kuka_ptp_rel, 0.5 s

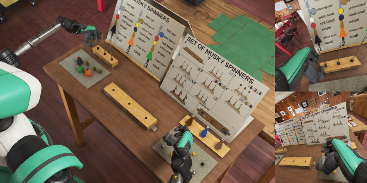R joints 61 88 -77 110 -44 17 -173, 490 -264 155, 12 81 -58, 99 -15 1, 11, tips 18 28 106, 18 65 107, 6 43 74, -10 40 66, -22 39 60. L joints 49 46 -31 59 68 -53 11, 644 396 59, 7 -37 -93, -98 -20 1, 10, tips 17 -29 106, 18 -64 108, 6 -44 74, -9 -40 65, -21 -39 59. Torso joints 312. Base. Camera -10 -590 1181, 42 43 -80, 72 -69 1

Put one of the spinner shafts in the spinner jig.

R: PTP_REL {A1 0.03, A2 0.05, A3 0.02, A4 0.06, A5 -0.08, A6 0.01, A7 0.10}
R: GRIP(10.9)
L: PTP_REL {A1 -0.30, A2 -1.68, A3 -2.48, A4 -2.66, A5 0.68, A6 3.60, A7 -0.86}
